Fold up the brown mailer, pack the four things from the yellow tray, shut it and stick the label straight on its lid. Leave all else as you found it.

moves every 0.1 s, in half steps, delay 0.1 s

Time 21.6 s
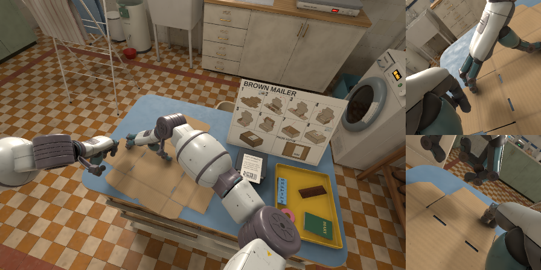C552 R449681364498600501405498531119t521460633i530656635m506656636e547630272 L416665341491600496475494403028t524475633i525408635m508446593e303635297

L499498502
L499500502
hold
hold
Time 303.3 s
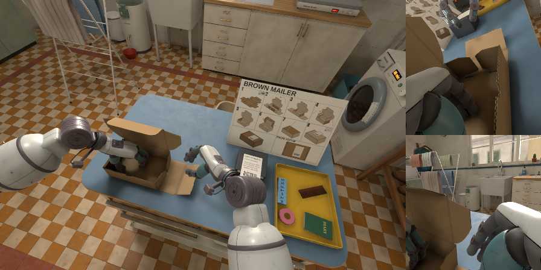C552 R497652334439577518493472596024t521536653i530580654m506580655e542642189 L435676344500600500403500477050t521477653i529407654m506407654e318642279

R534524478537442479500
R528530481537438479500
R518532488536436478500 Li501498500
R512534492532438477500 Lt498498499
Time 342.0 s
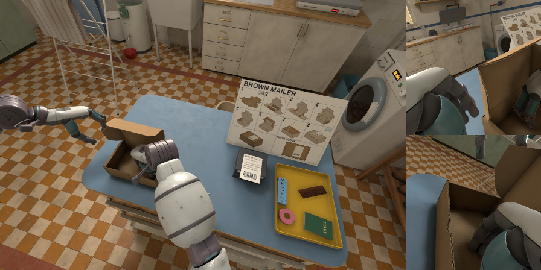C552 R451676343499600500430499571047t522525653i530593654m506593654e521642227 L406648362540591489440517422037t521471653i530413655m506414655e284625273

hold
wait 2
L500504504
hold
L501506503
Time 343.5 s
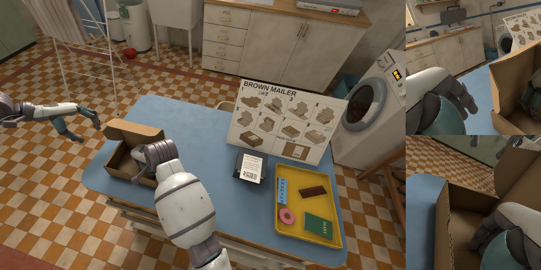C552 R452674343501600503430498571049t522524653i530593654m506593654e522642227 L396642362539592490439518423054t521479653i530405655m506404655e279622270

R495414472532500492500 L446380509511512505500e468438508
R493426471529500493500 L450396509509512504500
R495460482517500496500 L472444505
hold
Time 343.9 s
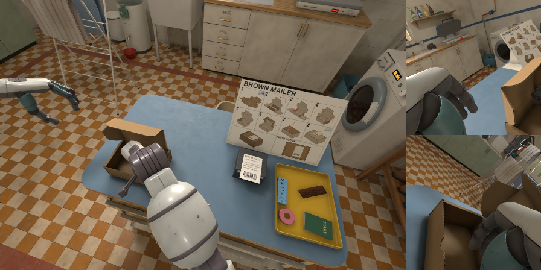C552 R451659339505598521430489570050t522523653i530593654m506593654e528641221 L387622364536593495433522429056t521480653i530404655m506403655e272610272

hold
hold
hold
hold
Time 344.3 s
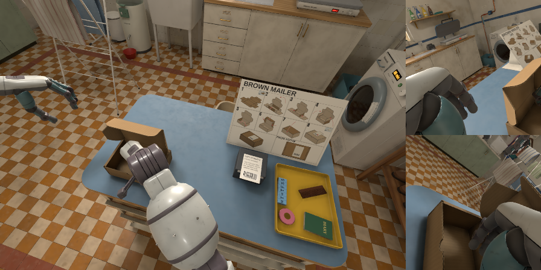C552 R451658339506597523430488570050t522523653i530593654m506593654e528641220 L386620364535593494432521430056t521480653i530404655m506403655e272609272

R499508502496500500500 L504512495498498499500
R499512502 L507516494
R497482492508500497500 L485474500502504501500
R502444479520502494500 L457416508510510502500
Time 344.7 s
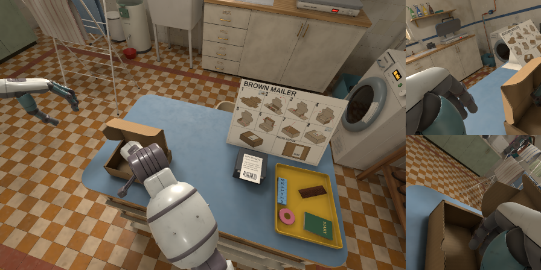C552 R451659339506598521430489570050t522523653i530593654m506593654e528641221 L386622363536593494433521429056t521480653i530404655m506403655e272610272

R536430472517510496500 L432384512514512504500
R575444472504520502500 L419398511515516506500
R604452475495528507500 L402440519518520508500
R614452478494532508500 L389484526523524508500
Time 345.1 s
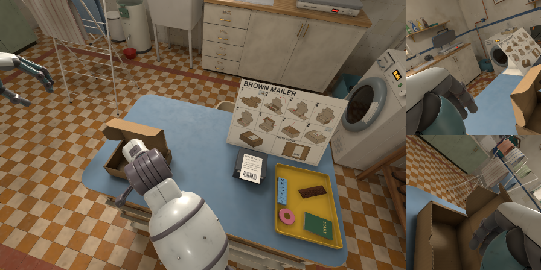C552 R458647334510595530435484574050t522523653i530593654m506593654e534639215 L374603365533594499427525437056t521480653i530404655m506403655e268602272

R615450476492532508500 L389514526521524507500
R614446473493532506500 L402520519518520508500e473490471
R617444472493532506500 L443516510511512505500e485492485
R619448473493532506500 L479508504
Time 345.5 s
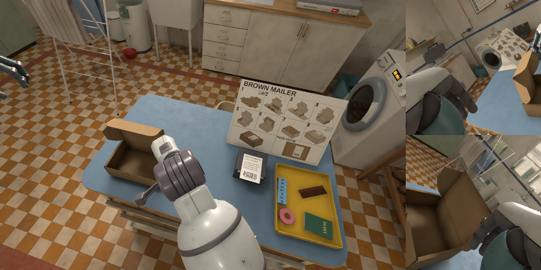C552 R484635328510597523456484588050t522523653i530593654m506593654e544633205 L351603371529595510416530455056t521480653i530404655m506403655e262599266

R620452474492532508500
R622458474492534508500
R623474473493534506500
R624492471493534506500
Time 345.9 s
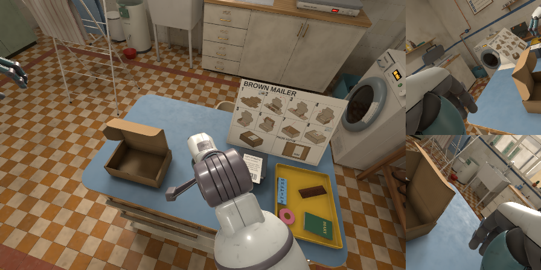C552 R509626322509598516479486597050t522523653i530593654m506593654e553625196 L350603371529595510416530456057t521480653i530404655m506403655e261599265

R626508470492534508500 L500500500
R628516471492536508500
R628522471493536506500
R627522472493534506500
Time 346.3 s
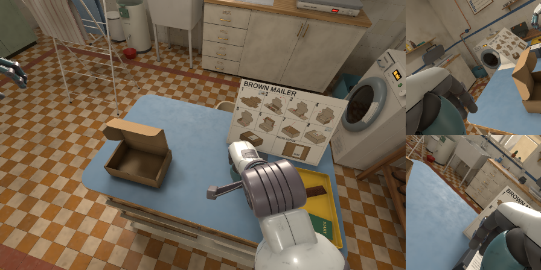C552 R535627315506599509504490599050t522523653i530593654m506593654e559620183 L350603371529595510416530456057t521480653i530404655m506403655e261599265

R626520472493534506500
R619518471493534506500e517474461
R607516474496530505500
R590514478497524503500
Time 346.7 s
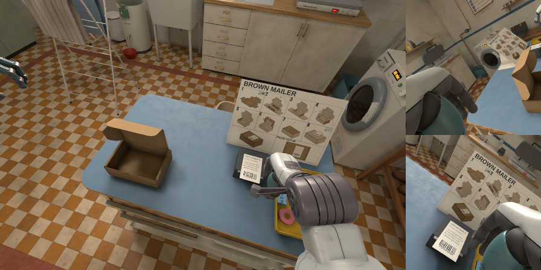C552 R557631309502600504526495597050t522523653i530593654m506593654e562615174 L350603371529595510416530456057t521480653i530404655m506403655e261599265

R553510488497514501500
R519504495
hold
hold
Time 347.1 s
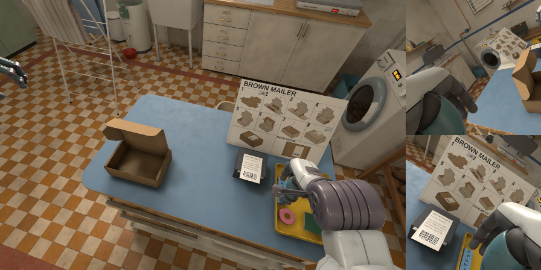C552 R570633306500600502537498593050t522523653i530593654m506593654e564613171 L350603371529595510416530456057t521480653i530404655m506403655e261599265

hold
hold
R500500500 L501498498
R499498497
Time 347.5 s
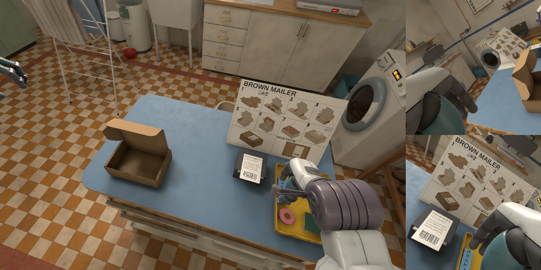C552 R570632306501600502536497593050t522523653i530593654m506593654e564613171 L350603371529595510416530456057t521480653i530404655m506403655e261599265

L499498497
hold
hold
hold
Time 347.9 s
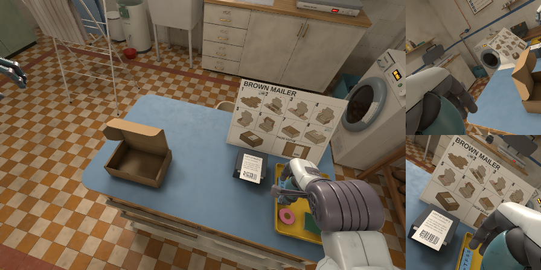C552 R570632306501600502536497593050t522523653i530593654m506593654e564613171 L350603371529595510416530456057t521480653i530404655m506403655e261599265

B500499500
B500496500
B500490500
B500484500
B500478500
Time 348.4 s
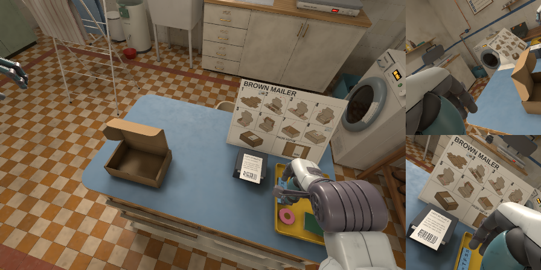C552 R571632305501600502536497593050t522523653i530593654m506593654e565613170 L352603371529595510416530456057t521480653i530404655m506403655e263599264

B500473500
B500468500
B500466501
B501464501
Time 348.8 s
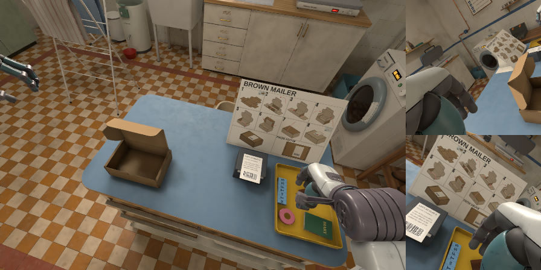C552 R583632302501600502536497593050t522523653i530593654m506593654e575613167 L363603367529595510416530456057t521480653i530404655m506403655e273599261

B501463501
B500462500
B500463500
B500466500
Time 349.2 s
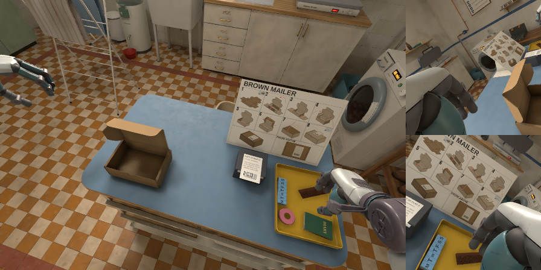C552 R598632298501600502536497593050t522523653i530593654m506593654e590613163 L378603363529595510416530455057t521480653i530404655m506403655e287599257

B500469500
B500473500
B500478501
B500483501
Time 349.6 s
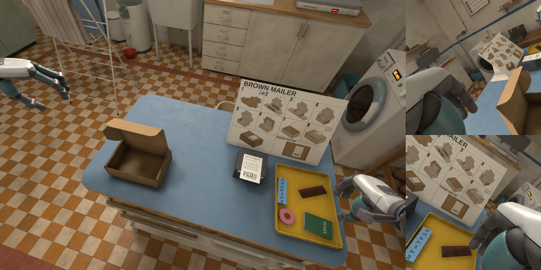C552 R609632295501600502536497593050t522523653i530593654m506593654e603613160 L389603360528595510416530455057t521480653i530404655m506403655e300599253

B500489500
hold
hold
hold
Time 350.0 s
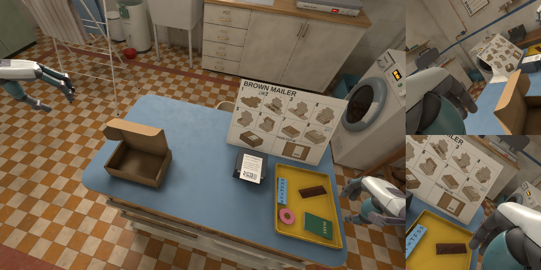C552 R614632294501600502536497593050t522523653i530593654m506593654e608613158 L394602358528595510416530455057t521480653i530404655m506403655e305599252

hold
hold
hold
hold
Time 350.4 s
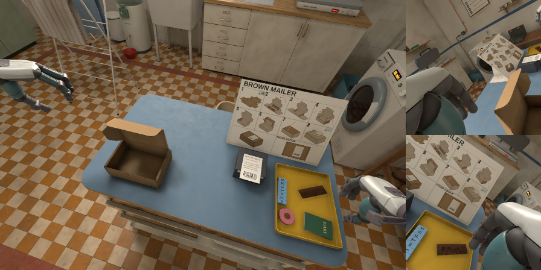C552 R613632294501600502536497593050t522523653i530593654m506593654e607613159 L393603358529595510416530455057t521480653i530404655m506403655e304599252

hold
hold
R500532500t500496500i500504500m500504500
R502568501t500493500i500507500m500507500
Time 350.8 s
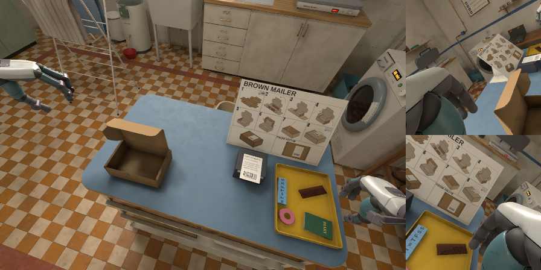C552 R613632294501600503536497593050t522523653i530593654m506593654e608613159 L393603358529595510416530455057t521480653i530404655m506403655e305599252

R502600501t500490500i500510500m500510500
R501606503t500489500i500510500m500510500
R501604503t500489500i500511500m500511500
R502592501t500489500i500511500m500511500
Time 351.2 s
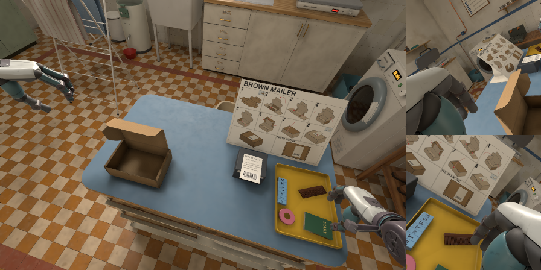C552 R614652294501600502536498593074t522511653i530605654m506605654e605619156 L393603358529595510416530455057t521480653i530404655m506403655e305599252

R500574500t500489500i500511500m500511500
R500558500m500507500
R499532502
hold
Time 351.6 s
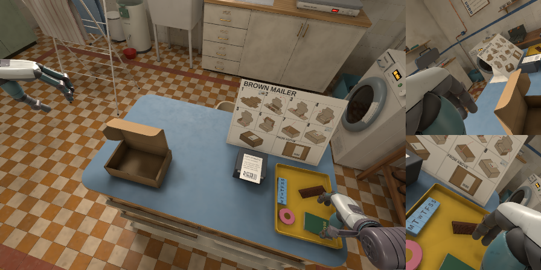C552 R614667295501600502536498593099t521499653i530618654m506618654e602625155 L393603358529595510416530455057t521480653i530404655m506403655e305599252

hold
hold
hold
R503524499
R504546500
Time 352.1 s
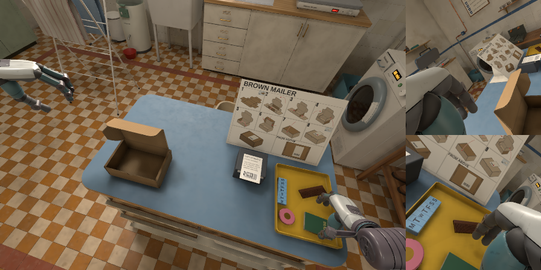C552 R614667295501600502536497593100t521498653i530618654m506618654e601625155 L393603358529595510416530455057t521480653i530404655m506403655e305599252

R504554502
R502536501
R500520500
hold
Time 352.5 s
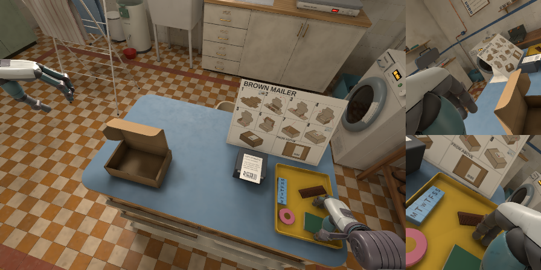C552 R614676295501600502536497593100t522498653i530618654m506618654e599629154 L393603358529595510416530455057t521480653i530404655m506403655e305599252

hold
R498508499500500500500
Rt500503500i500498500m500498500
Rt500506500i500494500m500495500
hold
